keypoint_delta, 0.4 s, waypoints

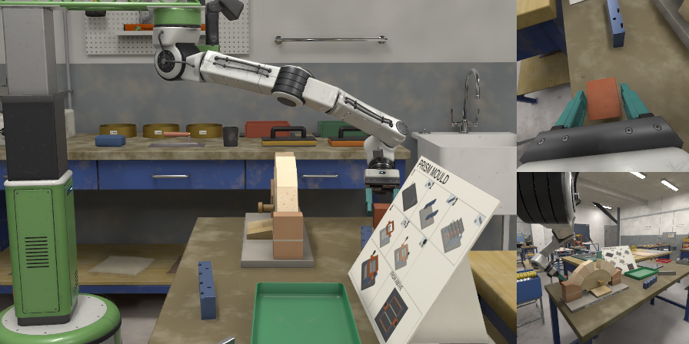R 341 417 1665, -7 71 -70, -99 0 10, 63. Base. Camera 1287, 0 18 98, 100 0 0

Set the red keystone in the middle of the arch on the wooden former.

R500510496460500503539501495 B500500500
